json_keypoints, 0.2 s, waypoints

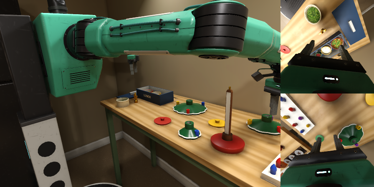R 529 -689 121, 0 0 -100, 53 85 1, 44. L 535 158 221, 0 1 -100, 79 62 0, 87. Base. Camera -183 -828 393, 59 76 -27, 78 -63 -9
{"right": {"points": [528.8, -689.2, 240.6, 512.2, -715.8, 120.4, 546.4, -661.6, 120.8]}, "left": {"points": [535.2, 156.8, 341.0, 577.3, 190.4, 221.2, 493.4, 124.7, 220.7]}, "base": [0.0, 0.0, 0.000]}

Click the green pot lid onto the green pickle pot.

{"right": {"points": [538.2, -733.6, 215.9, 518.9, -758.0, 95.7, 560.3, -709.1, 96.1]}, "left": {"points": [536.0, 156.7, 341.2, 578.0, 190.3, 221.5, 494.1, 124.6, 221.0]}}
